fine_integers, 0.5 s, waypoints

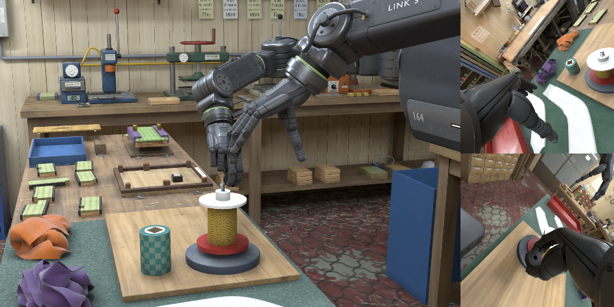R 486 -187 141, 0 -1 -100, 5 100 -1, 25, tips 13 21 104, 20 59 105, 5 57 105, -8 35 48, -18 34 43. L 535 135 266, 0 0 -100, -94 34 0, 81, tips 13 10 103, 18 -89 104, 3 -90 105, -11 -90 102, -24 -88 86. Base. Camera 852 909 459, -31 -92 -22, -95 32 0
48556,-18682,14090,763,31387,-85,2462,1296,2089,10437,1994,5877,10496,541,5745,10515,-823,3470,4767,-1820,3439,4323,53486,13478,26627,-18047,25700,-3,8060,1265,1035,10330,1773,-8905,10425,333,-8955,10524,-1054,-9010,10210,-2366,-8789,8573,0,0,0

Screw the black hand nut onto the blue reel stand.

52603,-10386,19157,-5275,30898,-34,989,1494,4462,9633,1794,4629,10130,426,4526,10036,-828,3482,4741,-1792,3443,4322,53499,13529,26624,-18224,25573,-18,8060,1265,1035,10330,1774,-8905,10425,333,-8955,10524,-1054,-9010,10210,-2366,-8789,8573,7,-3,1
